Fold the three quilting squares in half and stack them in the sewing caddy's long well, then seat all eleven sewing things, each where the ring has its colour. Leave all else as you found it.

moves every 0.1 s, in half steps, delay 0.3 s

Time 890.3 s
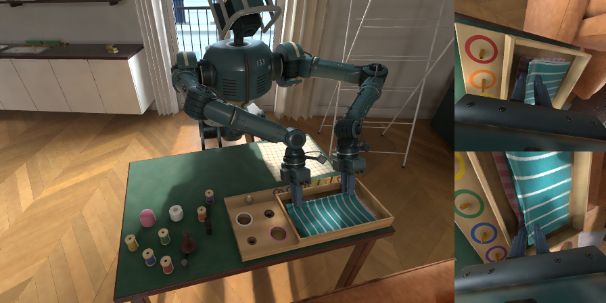C537 R557656391510591460522459411016e481581422 L602658401510591460521459411016e638589483

R498484511 L497484510
R498484511 L498484511
R498486511 L498486511
R499484509 L497486510
R499482509502500499500 L499484509
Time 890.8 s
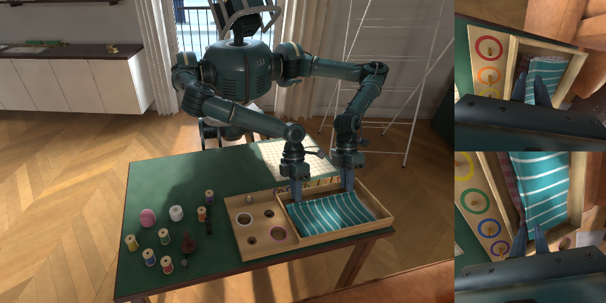C537 R556652394510591460522459411016e480578422 L601654404510591460521459411016e639588485

R499476504507500502500 L500476506507500502500
R499468498514500504500 L500468500514500504500
R501466496516500505500 L501464497518500502500
R499466496516500505500 L501464496518500502500
R501462497516500505500 L501464496516500505500
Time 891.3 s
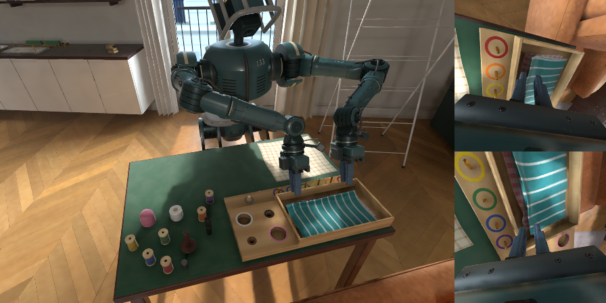C537 R556647395509593463522462410016e479575422 L601648406509593464522463410016e639585486

R501462496516500503500 L501464496516500505500
R501468496516500503500 L499468498516500503500
R501474496514500504500 L499472498513500502500
R501480497510500503500 L501478497510500503500
R500484500505500503500 L500484500507500502500
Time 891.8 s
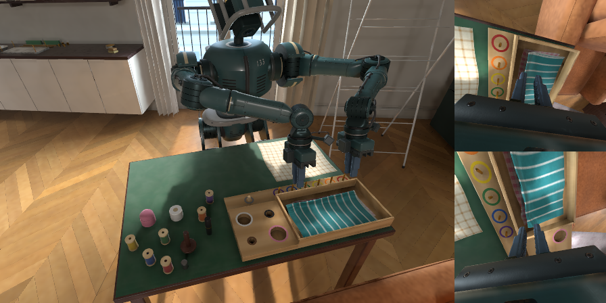C537 R556637394505598479523478405016e481574423 L601639405505598479523478405016e635581481

L500492500e497492499
Le497490499
hold
hold
R498502513502500499526 L499504515501500502526
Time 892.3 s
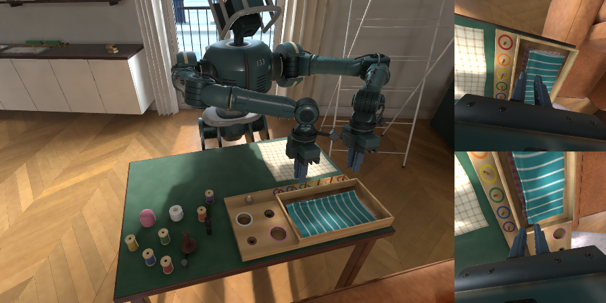C537 R556632394503599485524485404016e482573423 L601634405504599486523485404016e634578479

R494504534 L496506533503500501500
R493506553504500501500 L493506553
R491508568 L489508567504500501500
R489508573504502501500 L490510571506500500500
R489508573507500502500 L489510573506500500500
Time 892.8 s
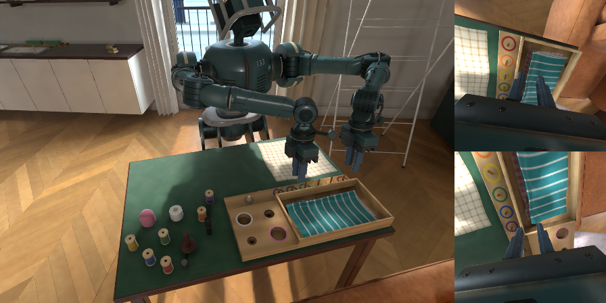C537 R555633399503599486524486404035e480572423 L600635409503599487523486404034e637579483

R490508571507500502500 L488508572505500503500
R491508573506500500500e494488502 L490510571505500503500e519500542
R489508573504500501500 L491510573507500502500
R487508574505500503500 L489510573
R489508573507500502500 L490510571504500501500
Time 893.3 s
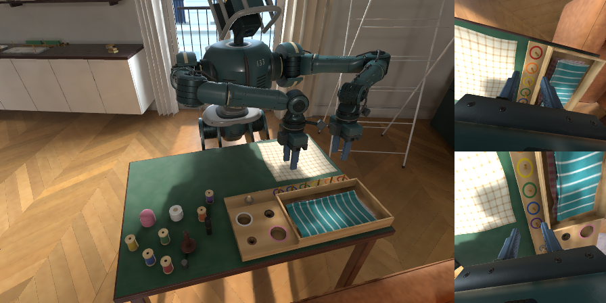C537 R552636419502600491524491403042e477570423 L597637429502600491523491403042e642580495

R491508573506500500500 L490510571507500502500
R491510575506500500500 L489510573507500502500
R491508573505500503500 L490508571506500500500
R489508567505500503500 L490508565504500501500
R491506556504500501500 L491508556504500501500
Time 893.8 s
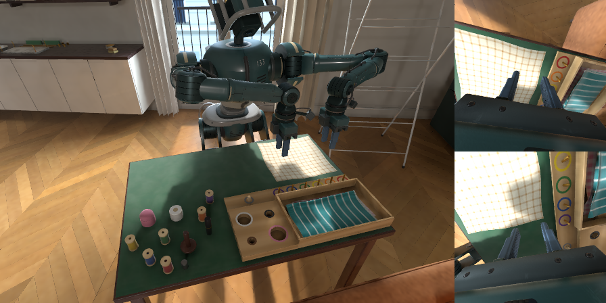C537 R549638440501600496524496403042e477569423 L594640449501600496524496403042e646583507

R495506542504500501500 L493506542504500501500
R497504528 L497504528
R497502516 L499502515503500501500
hold
hold
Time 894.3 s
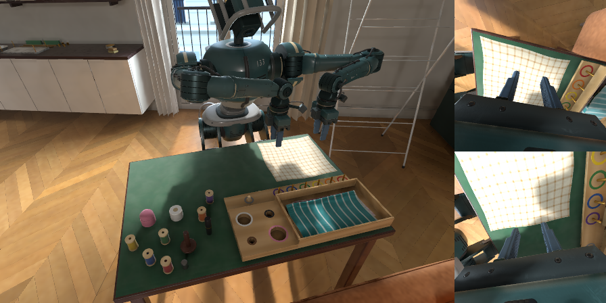C537 R547640455500600500523500403042e481569424 L592642465500600499523499403042e648585515

hold
R500512500 L499514498
R500528500 L499528498
R500544500 L499542498
R500554500 L500552500e501508497
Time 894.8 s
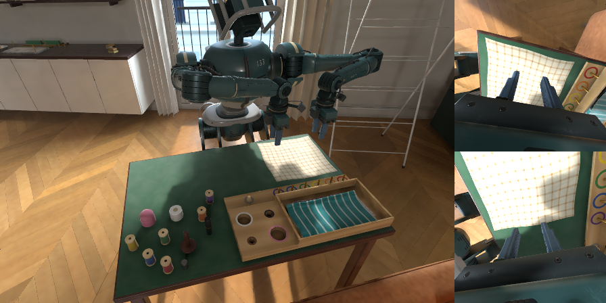C537 R546640456500600500523500403042e481569424 L592642466500600500523500403042e648585516

R502558499 L500558500e499510492
R500558500 L501556497e501512491
R500552500 L499550498e501510491
R500542500 L499542498
R500528500 L500530500
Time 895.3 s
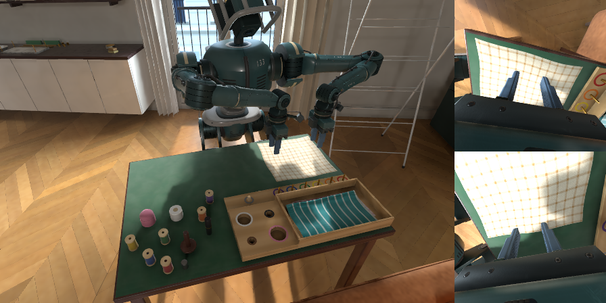C537 R547656456500600500523500403042e484577423 L592657466500600501523501403042e647588514

R499516498 L500516500
R500512500 L500510500
R500510500 L500508500
R500506500 L500508500
R500506500
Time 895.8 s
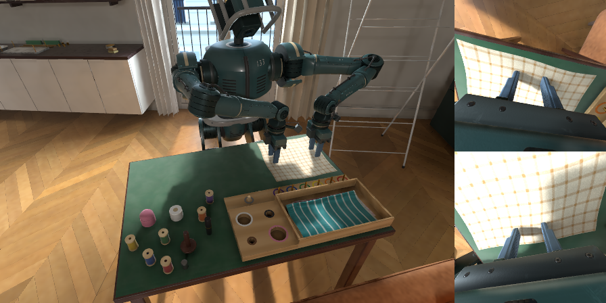C537 R547663456500600500523500403042e485581423 L592664465500600500523500403042e647590512

L500508500
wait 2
R500506500500500500495 L500508500498500501495
hold
R499508498500500500495 L501508497498498501495
R499508498500498500495
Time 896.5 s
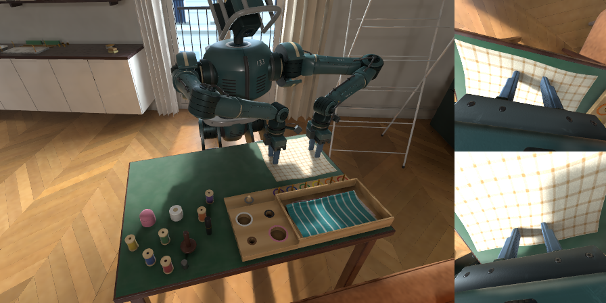C537 R547663456500600500523500403039e485582423 L591665466500600501523501403038e647590512

L503508497498500501497
R499508498500500500497
hold
L501508497499500498500
hold
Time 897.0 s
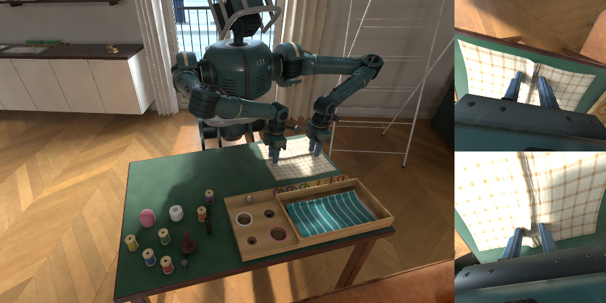C537 R547663456500600500524500403031e485582423 L591665466499600501523501403032e647590512

hold
R499508498500500500495 L503508497498500501495
hold
R499508498500500500495 L503508497498500501495
L501508497500500500495
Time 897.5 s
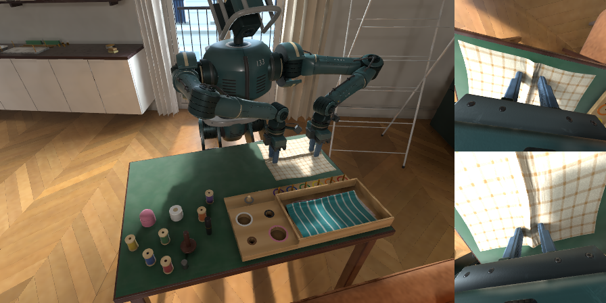C537 R547663456500600500524500403027e485582423 L591665466500600501523501403032e647590512

hold
L501508497497498499497
hold
L501508497500500500500
hold
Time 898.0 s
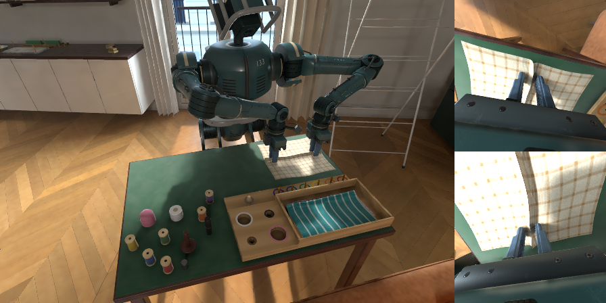C537 R547663456500600500524500403022e485582423 L591665466500600501523501403021e647590512

hold
R499508498500500500495 L501508497498500501495
hold
L502508499500500500496
R499508498501500502495
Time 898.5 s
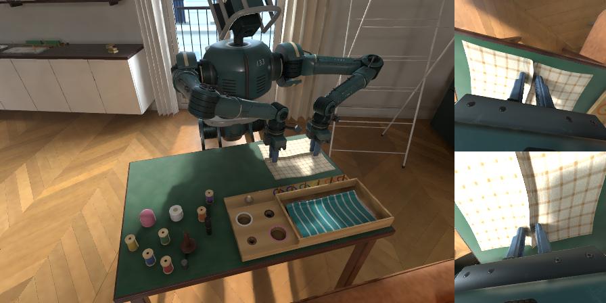C537 R547663456500600500524500403022e485582423 L591665466500600501523501403017e647590512

hold
R498508501500500500500
R498508501500500500497
hold
R499508498
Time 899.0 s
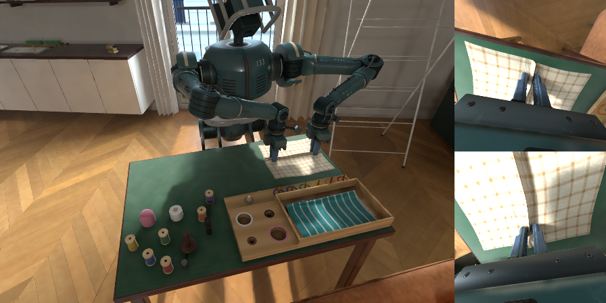C537 R547663456500600500524500403013e485582423 L591665466500600501523501403013e647590512

hold
hold
R499508498500500500497 L501508497500500500496
hold
R499508498500500500497 L502508499500500500497
hold
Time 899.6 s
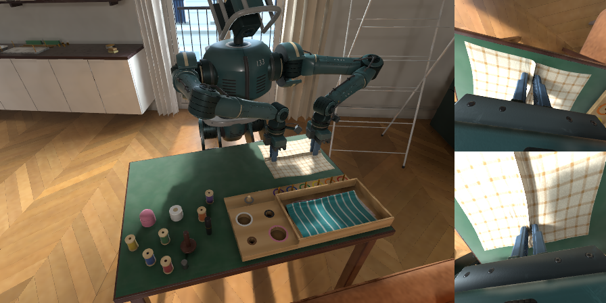C537 R547663456500600500524500403005e485582423 L591665466500600501523501403008e647590512

L503508501500498500497
hold
L503508501500500500500
R497508499500500500505
hold
